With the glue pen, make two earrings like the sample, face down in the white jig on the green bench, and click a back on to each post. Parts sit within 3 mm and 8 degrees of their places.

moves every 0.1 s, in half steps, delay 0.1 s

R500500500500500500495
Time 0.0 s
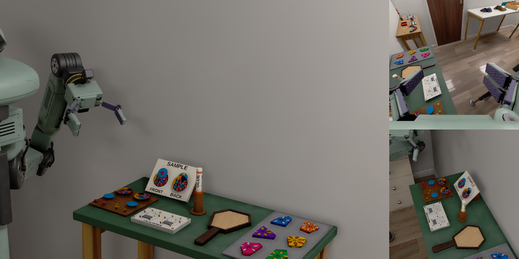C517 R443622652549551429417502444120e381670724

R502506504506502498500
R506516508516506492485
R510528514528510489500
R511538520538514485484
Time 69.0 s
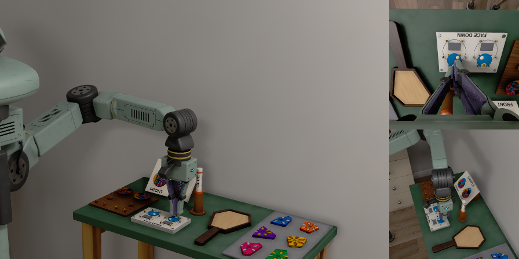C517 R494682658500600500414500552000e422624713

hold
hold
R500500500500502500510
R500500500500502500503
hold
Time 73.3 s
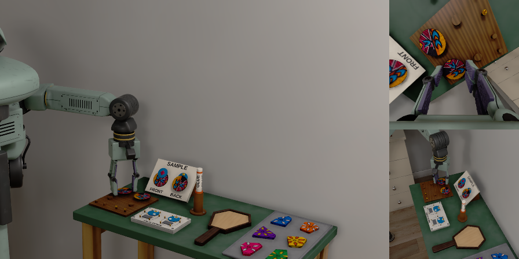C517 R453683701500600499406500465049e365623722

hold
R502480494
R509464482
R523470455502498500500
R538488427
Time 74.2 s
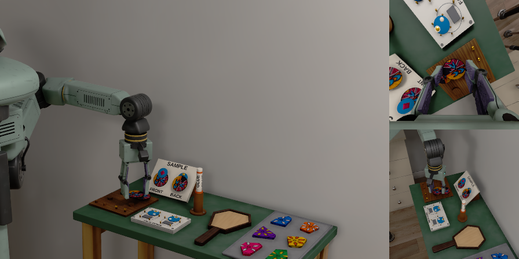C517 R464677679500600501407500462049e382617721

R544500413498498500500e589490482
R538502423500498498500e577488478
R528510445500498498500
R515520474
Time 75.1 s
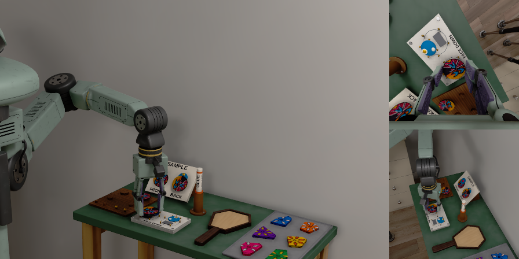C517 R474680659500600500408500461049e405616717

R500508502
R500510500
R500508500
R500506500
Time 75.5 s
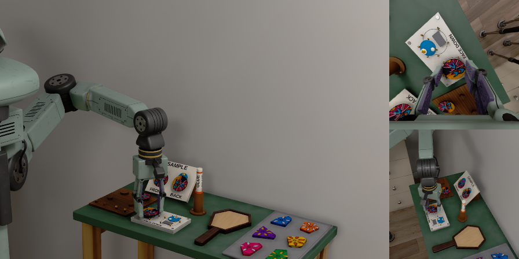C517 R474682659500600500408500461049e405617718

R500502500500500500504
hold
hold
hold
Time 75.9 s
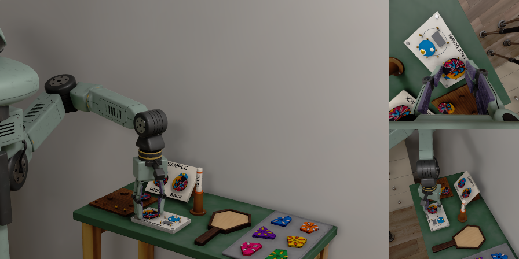C517 R474682659500600500408500461053e405617718

hold
R500496500
R500492500
hold
hold
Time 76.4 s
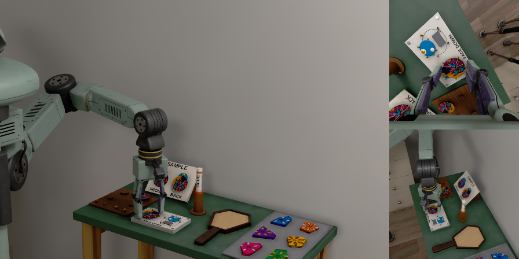C517 R474681659500600500408500461053e405617718

R500500500500500500485
hold
hold
hold
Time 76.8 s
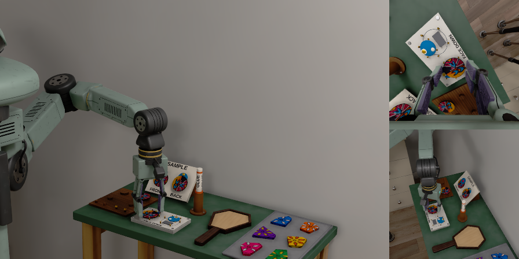C517 R474681659500600500408500461049e405617718

hold
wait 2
R500502500
R500504500
R500506500
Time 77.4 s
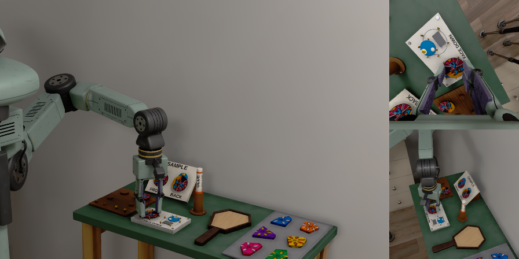C517 R474681659500600500408500461038e405617718

hold
R500502500
hold
hold
R498484508500492500500
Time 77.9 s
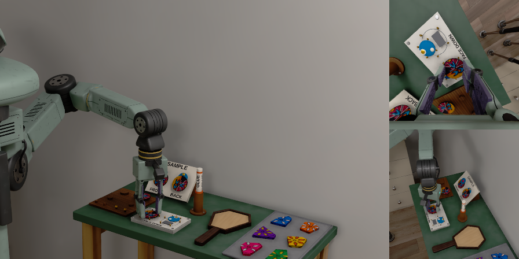C517 R474682659500600500408500461038e405617718

R495470518500484500504e484500506
R493474534500468500500e472502509
R489490550500452500508
R486498558500444500500
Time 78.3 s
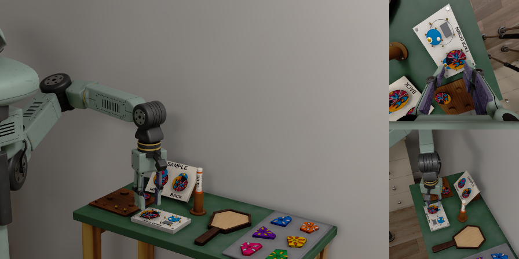C517 R473678665500600500417500445044e402617719

R486500558500444500503e456504511
R488500560500444500500e458508511
R488500560500444500504
R486498560500444500500
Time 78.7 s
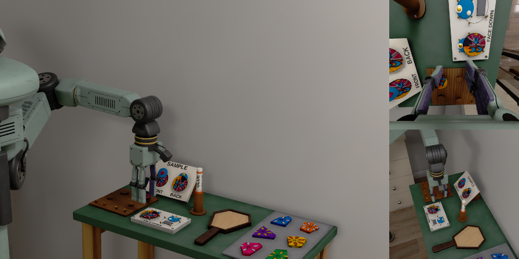C517 R470677679500600500452500413052e389616721

R486500556500444500504e464500503
R489504552500446500500e470508505
R491508544500450502500e476504503
R493512528502462502500
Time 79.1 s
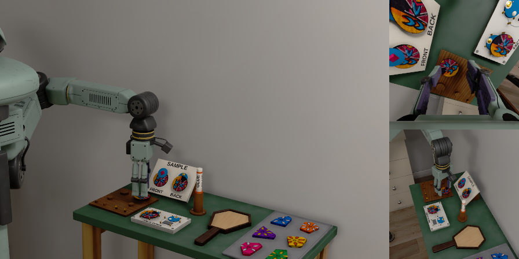C517 R467678689500600499485499401056e383617721

R498516510502474500500
R500510502
R500504500500498500500
hold
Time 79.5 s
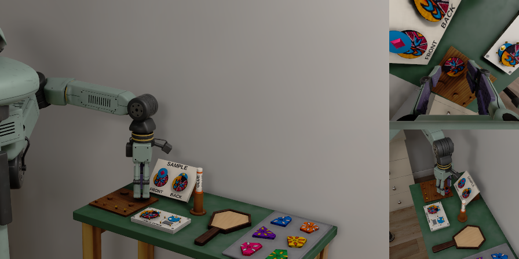C517 R467680692500600500502500400056e381617721

hold
R500506500
R500510500
R502514500
R502512500
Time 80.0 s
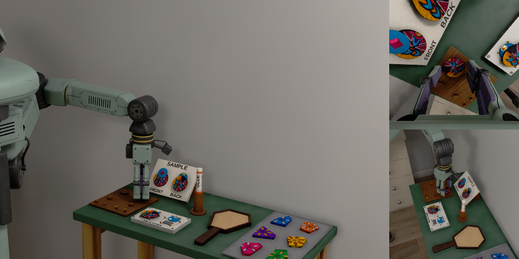C517 R467682692500600500501500400056e382617722

hold
hold
R500500498500500500491
hold
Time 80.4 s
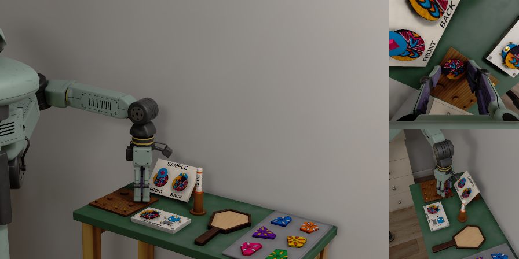C517 R467683692500600500501500400056e382618722

R500500500
hold
hold
hold
R502480494500504500500
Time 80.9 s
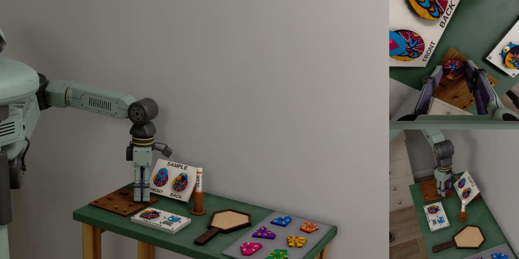C517 R467683692500600500501500400049e382618722

R509464482500512500500
R521470459500530500500
R532488439500548500500
R538496427500556500500
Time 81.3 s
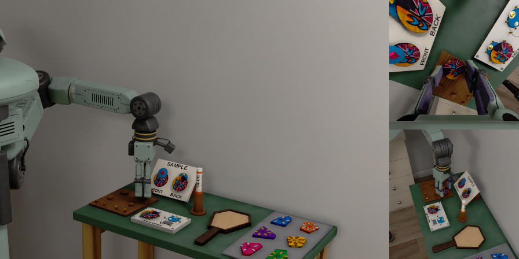C517 R470678686500600500485500401049e385616721

R538498425500558500500
R538498425500558500500
R540500425500558500500
R540500425498556500500
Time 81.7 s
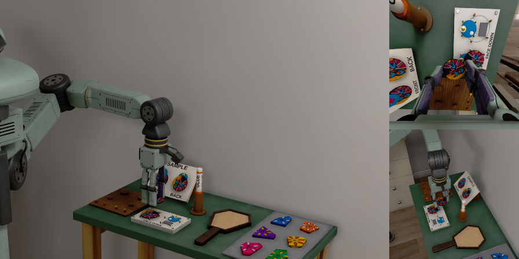C517 R479677670500600500445500416049e401617719

R538500425498556500500
R534500433500554498500
R532504439500552498500
R521512461500540500500
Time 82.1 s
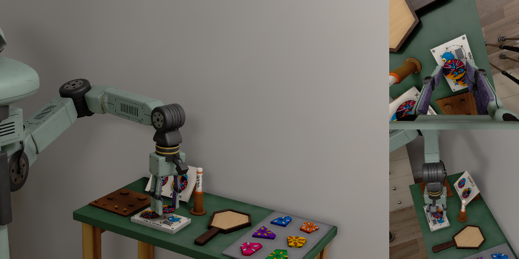C517 R488677653500600500413500450049e420620713

R509518482500524500500
R502514496498512498500
hold
hold
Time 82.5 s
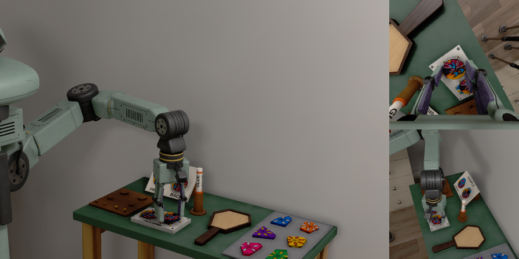C517 R489680651500600500408500461049e423622712

hold
R500504500
R500508500
R500510500
R500510500
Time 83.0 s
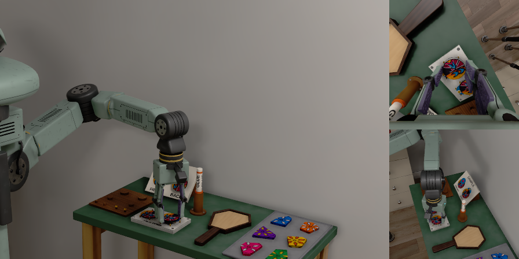C517 R489681651500600500408500460049e423623712

hold
R500502500500500500504
hold
hold
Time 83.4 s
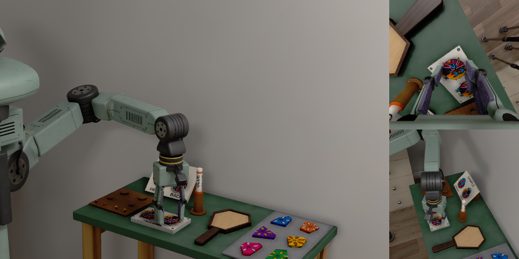C517 R489682650500600500408500460049e423623712

hold
hold
R500496500
R500492500
hold
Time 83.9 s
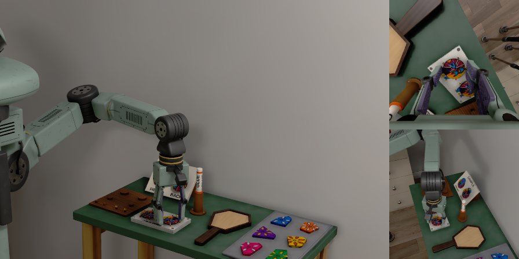C517 R489682650500600500408500460053e423623712

hold
R500500500500500500485
hold
hold
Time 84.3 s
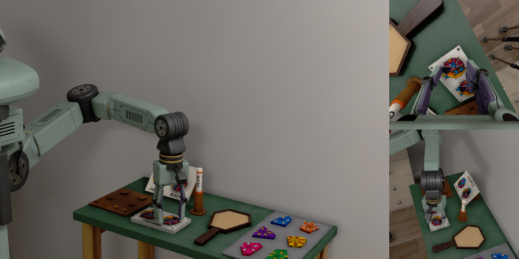C517 R489681650500600500408500460052e423623712

hold
hold
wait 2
R500502500
R500504500
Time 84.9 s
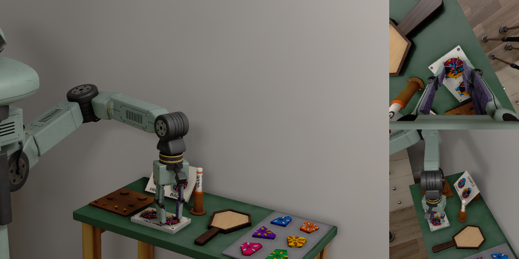C517 R489681650500600500408500460038e423623712

R500506500
hold
R500502500
hold
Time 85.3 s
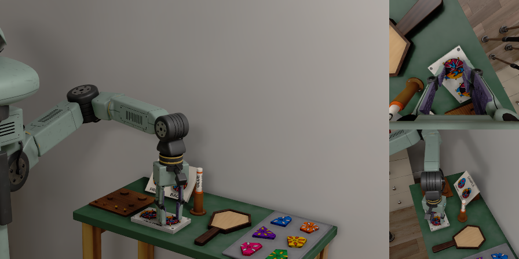C517 R489682650500600500408500460038e423623712

hold
R496484504500504500500
R488470508500510500494
R469474519500526500500
R451488529500540500490
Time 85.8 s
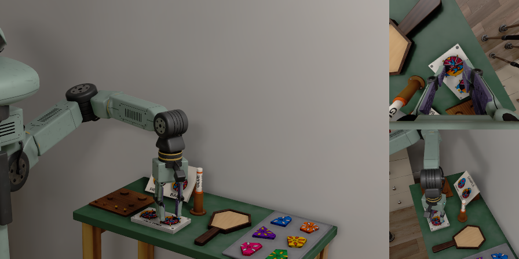C517 R488679651500600500407500463038e421622713

R445498534500546500500
R443500534500550502495
R441500534500552502500
R441500534502550500494
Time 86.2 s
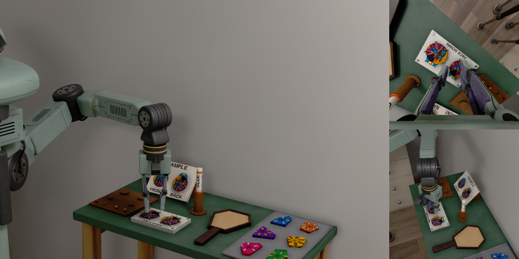C517 R476677658501600500400501496025e410625719

R443500536502550500500
R443500536500550502495
R449504531500546502500e438504512
R457508525500540502497e444494506
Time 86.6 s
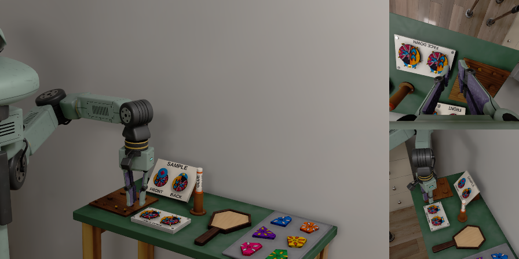C517 R462677666501600500407501537015e392630724

R474512515500532502500e466504505
R492516506500520502500
R500512502500510500500
hold
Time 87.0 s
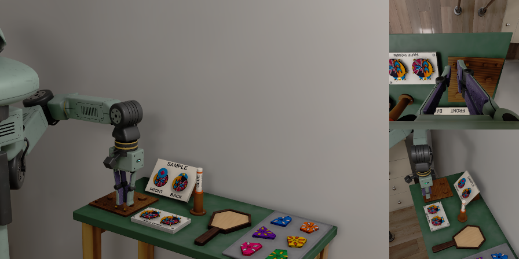C517 R457680669500600500416500555013e387631725

hold
hold
R500506498
R500514500
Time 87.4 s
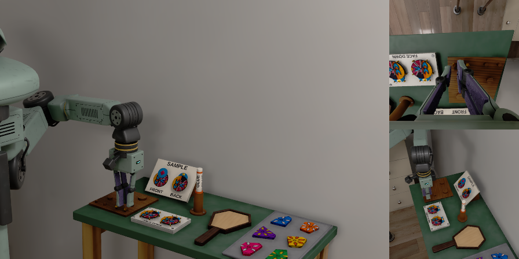C517 R458680669501600500417501556013e387632725

R500518500
R500516500
hold
hold
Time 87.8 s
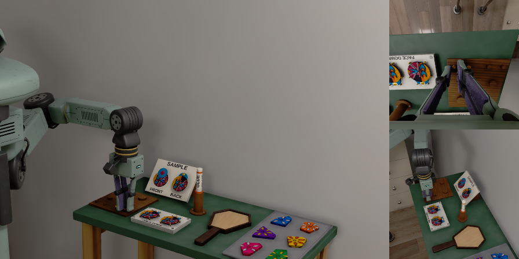C517 R458684669500600500417501556013e387633725

R500500500500500500487
hold
hold
hold
